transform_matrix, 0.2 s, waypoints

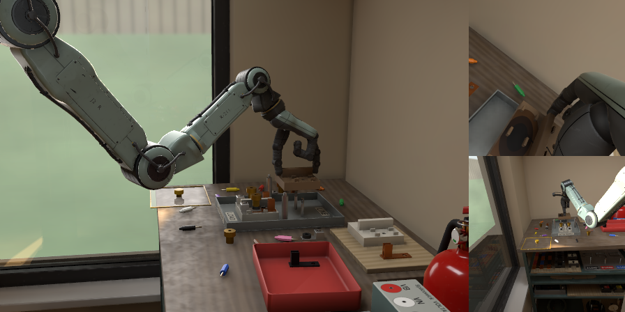R 711 239 131, 1 0 -100, 100 -6 1, 51, tips 20 9 149, 20 106 150, 8 53 77, -13 50 69. Base. Camera 219 -1144 500, 22 95 -22, 97 -23 0
matrix: 0.063 0.998 0.005 0.711 0.998 -0.063 -0.004 0.239 -0.004 0.006 -1.000 0.131; gripper: 0.051; thumb: 0.020 0.009 0.149; index: 0.020 0.106 0.150; middle: 0.008 0.053 0.077; ring: -0.013 0.050 0.069
base: 0.000 0.000 0.000

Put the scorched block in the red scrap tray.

matrix: 0.063 0.998 0.003 0.705 0.998 -0.063 -0.005 0.220 -0.005 0.003 -1.000 0.161; gripper: 0.037; thumb: 0.021 0.033 0.147; index: 0.021 0.081 0.149; middle: 0.008 0.054 0.076; ring: -0.013 0.051 0.068
base: 0.000 0.000 0.001
